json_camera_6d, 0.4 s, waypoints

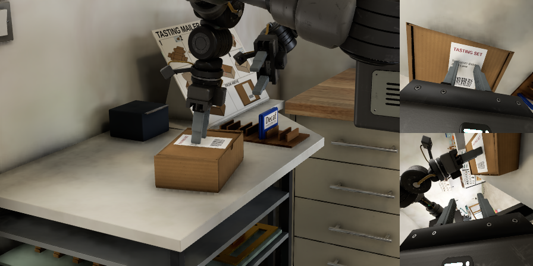R 130 -123 1523, -33 55 -77, 13 83 54, 50. L -1 5 1461, -11 94 31, 27 -28 92, 35. Camera 1403, -3 -96 -28
{"right": {"position": [0.130, -0.123, 1.523], "rotation": [-0.935, -0.077, 0.346, 0.133, 0.829, 0.543], "gripper": 0.050}, "left": {"position": [-0.001, 0.005, 1.461], "rotation": [-0.956, -0.190, 0.223, 0.270, -0.275, 0.923], "gripper": 0.035}}

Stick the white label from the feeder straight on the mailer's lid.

{"right": {"position": [0.129, -0.123, 1.524], "rotation": [-0.935, -0.075, 0.345, 0.133, 0.830, 0.541], "gripper": 0.050}, "left": {"position": [0.026, -0.005, 1.450], "rotation": [-0.956, -0.187, 0.225, 0.270, -0.275, 0.923], "gripper": 0.035}}
